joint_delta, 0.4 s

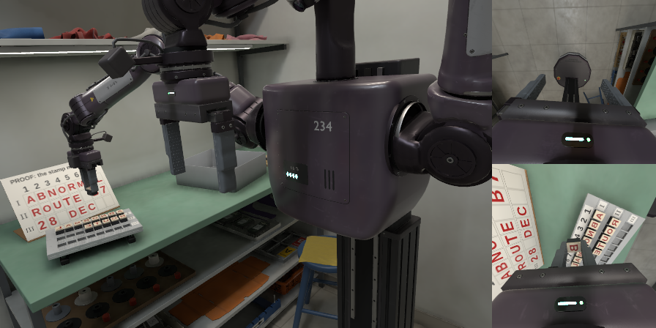R joints -26 136 -44 70 -15 59 -89, 344 -722 151, 0 0 -100, -28 96 0, 26. L joints 166 9 -124 105 -49 67 -172, 374 6 344, 0 0 -100, 0 -100 0, 110. Torso joints 667. Base. Camera 590 368 469, -61 -74 -27, -76 65 -8

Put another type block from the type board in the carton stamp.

R457519617512423480662494 B500500500
